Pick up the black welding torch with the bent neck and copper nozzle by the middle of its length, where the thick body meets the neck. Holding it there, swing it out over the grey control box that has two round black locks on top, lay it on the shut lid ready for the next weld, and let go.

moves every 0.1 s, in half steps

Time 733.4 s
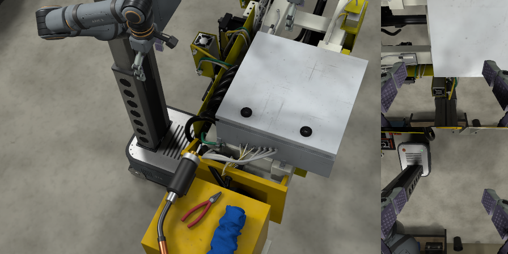C558 R445781483500600500459500409106e375758508 L558804543500600500459500409106e505775599

R499498504 L496500507
R499498501
R499498489498506496500
R500496465495514490500
R500498435494528483500
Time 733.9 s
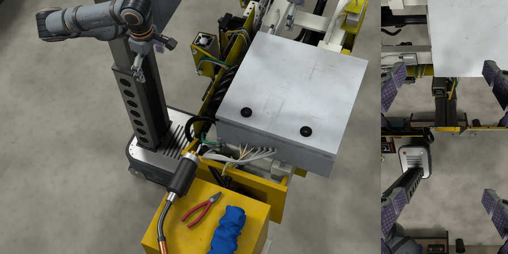C558 R445781480503600499455500411106e375759507 L558804543500600500459500409106e505775599

R501500401492540476500
R500508370493554472500
R498522344494568468500
R496542323498580466500
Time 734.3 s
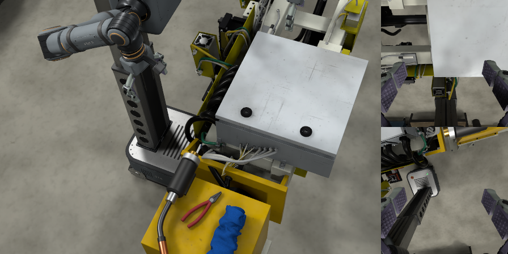C558 R445783460517598494432507427106e375768498 L558804543500600500459500409106e505775599

R494566313504592466500
R494592311510598468500
R496622318517602475500
R499648334522600482500e569632439
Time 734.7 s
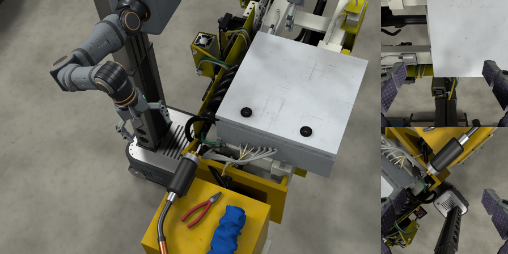C558 R444797430529595489408524470106e380788485 L558804542500600500459500409106e505775599

R505668358525596490500e576628450
R512676389527590497500e582622461 Le499500499
R517674418527580503500
R520658445523568507500
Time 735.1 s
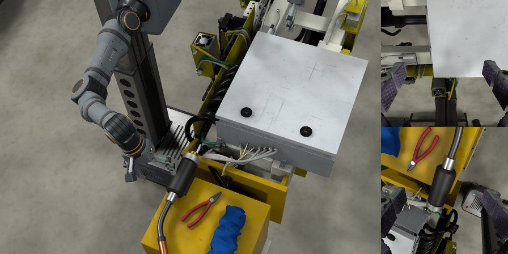C558 R445820413527596491405528513106e392806479 L558804542500600500459500409106e505775599

R518634468519554509500
R513602485513538509500
R507566495509524508500
R501534501
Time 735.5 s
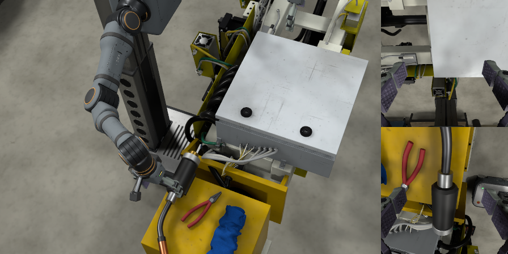C558 R448839408521598495411521539106e399815477 L558804542500600500459500409106e505775599

hold
hold
hold
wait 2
R502516507499500499460
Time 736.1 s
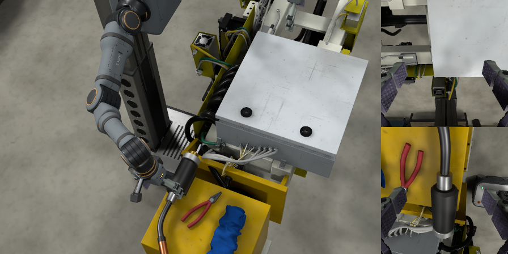C558 R448840408520598495411520540106e401817477 L558804542500600500459500409106e505775599

R506536508499500499460
R510558509499500499460
R513570509501500499460
R513568509501500499460
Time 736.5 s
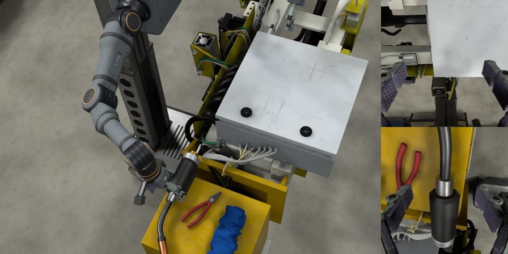C558 R450848408520598494411521540085e397817478 L558804542500600500459500409106e505775599

R512558511501500499460
R512544516499500499469
R511530521
R507516520
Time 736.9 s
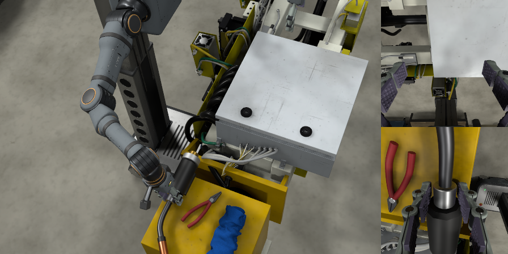C558 R453856409521598495411521540040e395818479 L558804542500600500459500409106e505775599

hold
hold
R498500511501500499490
R498500511501500499490
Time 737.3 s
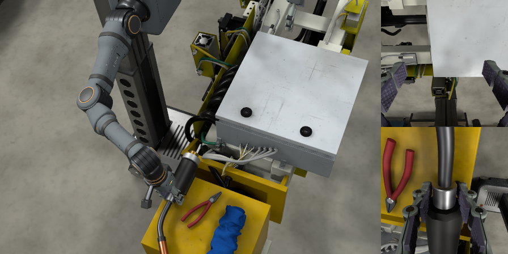C558 R453857410521598494411521541036e394816479 L558804542500600500459500409106e505775599

R499500510500500500464
hold
hold
hold
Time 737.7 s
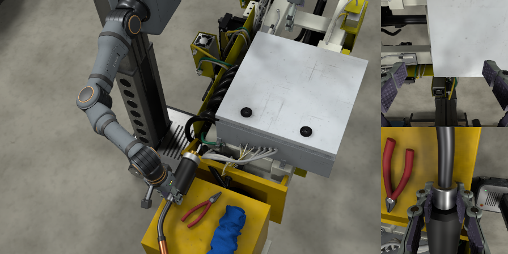C558 R453857410521598494411522541030e394816479 L558804542500600500459500409106e505775599

hold
R499496510
R499490510
R498478509501500501500
R498464509
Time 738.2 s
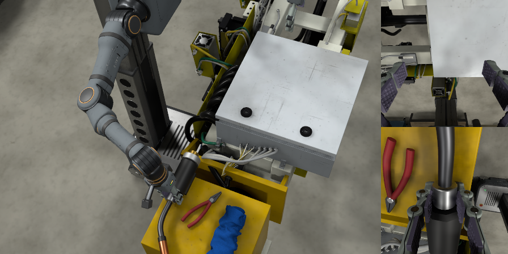C558 R454857410520598494411521540030e394817479 L558804542500600500459500409106e505775599

R496448507503500503500
R493440510504500501500
R491436510
R491448510
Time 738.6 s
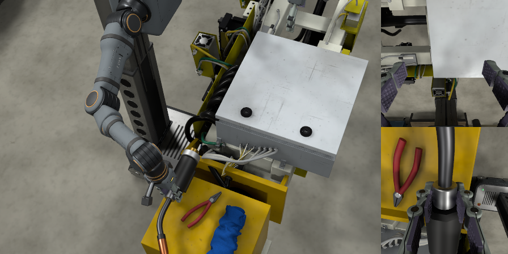C558 R454850409518598494410519540030e399819478 L558804542500600500459500409106e505775599

R491462510503500500500
R493478510
hold
hold
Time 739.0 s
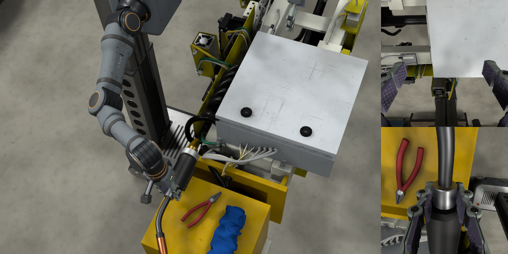C558 R453847409517598494410518540030e401820478 L558804542500600500459500409106e505775599

hold
R495488512506502497500
hold
R494488513507500495500
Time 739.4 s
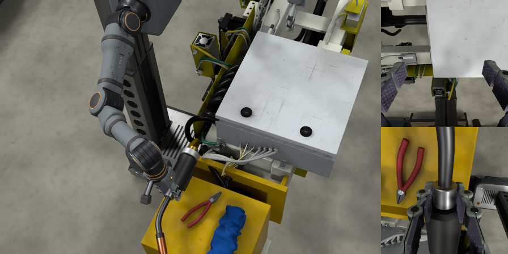C558 R453847409517598495410518541030e402820477 L558804542500600500459500409106e505775599

R495490512
hold
hold
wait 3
R501478514503502494500 L498498517499498499500
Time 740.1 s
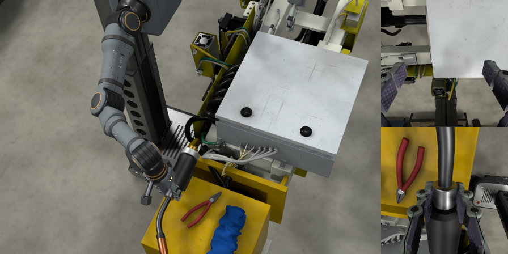C558 R453847409518598496410518540030e403820477 L558804542500600500459500409106e505775599

R511466518501500490500 L504498522497496500500
R528444528499500486500 L516496533496494499500
R546428539496500483500 L526494543494492500500
R568412553495500479500 L538492553494488500500
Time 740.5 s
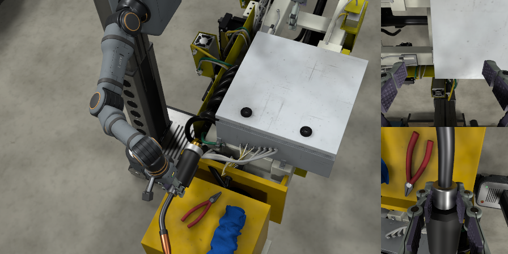C558 R456844410521598495411522541030e403819477 L560804543500600499461499408106e505773601

R584406563493498475500 L547490564493486499500e532508524
R600408572493496472500 L554492571492484500500e531504531
R610418576493496472500 L557492577492482500500e529496537
R617430577493496475500 L558490579490482499500e530498538
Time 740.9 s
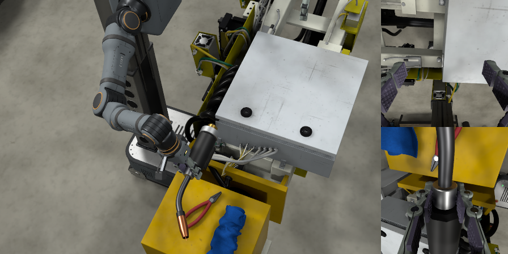C558 R472830419534593489415535538030e406820477 L570802553499600495469495405106e510773605

R624444578495496476500 L556490581491480498500e530502538
R628456579496496478500 L553492581491482498500e531502537
R631464579496496478500 L549494580493482499500e529506537
R632472577498496479500 L543494574493484499500e526506534
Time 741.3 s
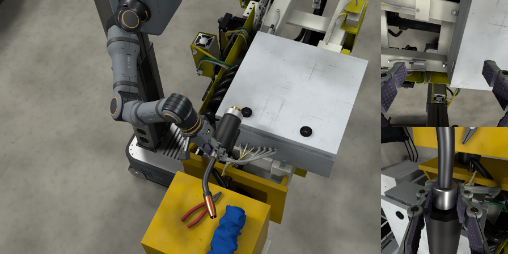C558 R492824430543589485418546535030e419826478 L579801563501600491478491403106e514772612

R631476579498496482500 L534496566494486500500
R631482582499496483500 L522496553496490499500
R630486583499496486500 L512498541497492500500e524536509
R629488587502496489500 L503500527e517532505
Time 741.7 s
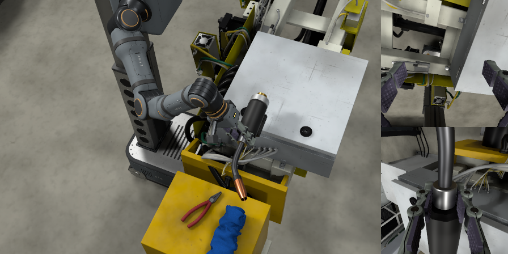C558 R513822441550585482422553532030e437832484 L585800571501599488484488402106e518774616

R625490589502496491500 L497500519e513526501
R622492595505494494500 Le506514500
R617494601506494497500
R613494608507494501500
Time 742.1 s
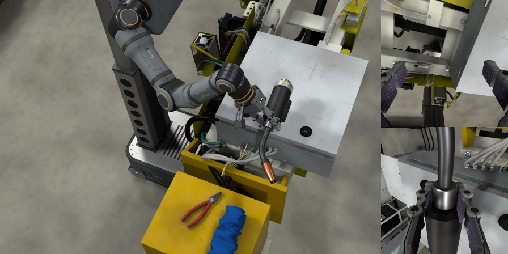C558 R533823453552584483422554531030e456833495 L587800572501599488486488402106e519777616

R609492612507496504500
R603494618509496508500
R596494623509496511500
R588496629511494515500
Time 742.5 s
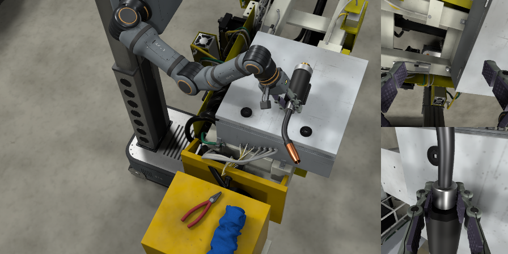C558 R551824470547587485419550532030e471829509 L587800572501599488486488402106e519777616

R581498634512494519500
R570502634515494522500
R558508629515496525500
R544516615515496525500
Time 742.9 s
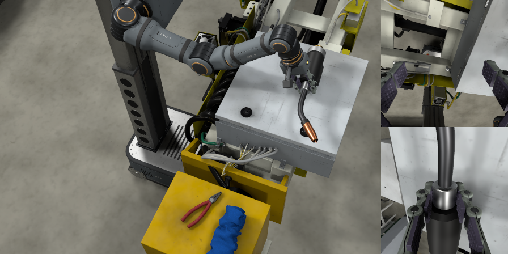C558 R564826489536593490413537532030e481820521 L587800572501599488486488402106e519776616

R529522599514498523500
R515528573512498519500
R504532547511498515500
R497532524510498509500
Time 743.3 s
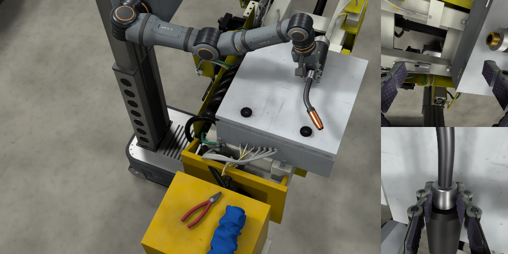C558 R569831502524597494409524533030e485812528 L587800573501599488486488402106e519776616

R492528512
R490518505
hold
hold
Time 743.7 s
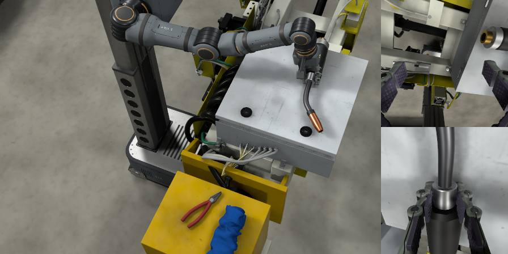C558 R569835502522598496408522533030e485812528 L587800572501599488486488402106e519776616

hold
hold
hold
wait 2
R492504503499500501520
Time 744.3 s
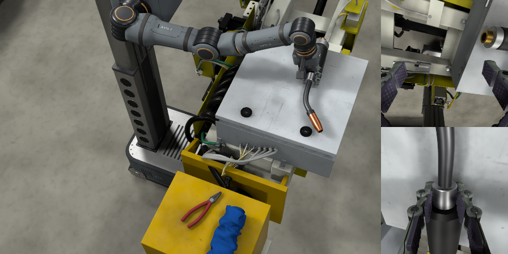C558 R569835502522598496408522533030e485812528 L587800572501599488486488402106e519776616

hold
hold
hold
L490502505
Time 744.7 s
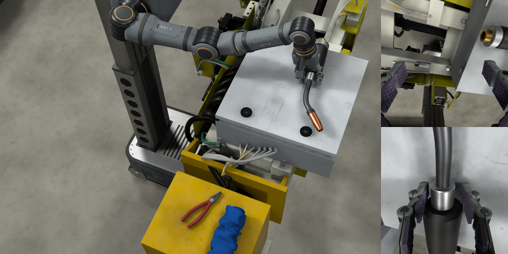C558 R569835503521598495408522533050e485812528 L586800573501599488486488402106e519776616

hold
R496498502500500500527
R496486502
R493468502500500497500
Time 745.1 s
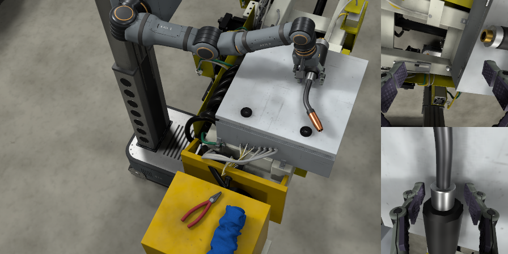C558 R569835503521598496408521533066e485812528 L586800573501599488486488402106e519776616

R493436502498500493500
R493412502497500489500
R499390501495500485500
R501382501495500482500
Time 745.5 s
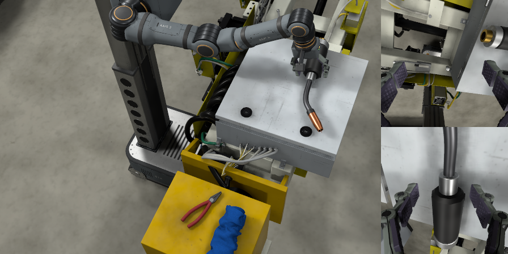C558 R569824503525597494409526532077e485808528 L586800573501599488486488402106e519777616

R504392501495498485500
R506410500497498489500
R503442500498500493500
hold
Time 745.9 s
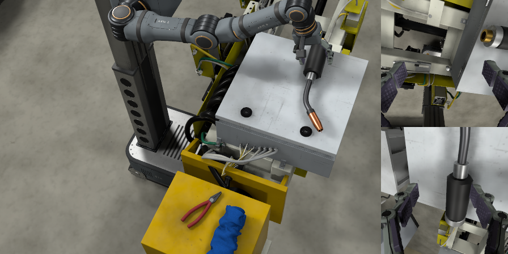C558 R570809502532594493411533531077e485797528 L586800573501599488486488402106e519777616

R496488502500500497500
hold
hold
hold
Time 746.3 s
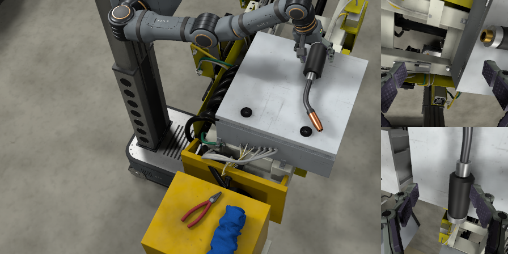C558 R571808502533594493411533531077e485797528 L586800573501599488486488402106e519777615

R493498502
Le499502501
hold
hold
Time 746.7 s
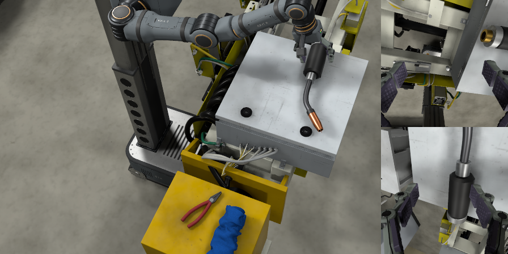C558 R570808502533594493411534531077e485797528 L586800573501599488486488402106e519777616

hold
hold
hold
hold
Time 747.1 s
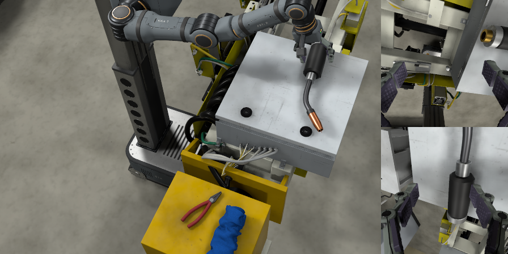C558 R570808502533594493411534531077e485797528 L586800573501599488486488402106e519777616

done
